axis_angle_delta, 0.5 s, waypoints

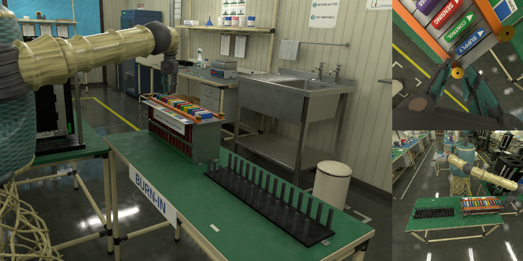R 915 189 225, -1 0 -100, -38 93 1, 32. Base. Camera -84 -1080 538, 65 69 -32, 73 -68 4

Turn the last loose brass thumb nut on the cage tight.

position: 0.0 0.0 -0.6; rotation: 0.00 0.00 1.00 5.0
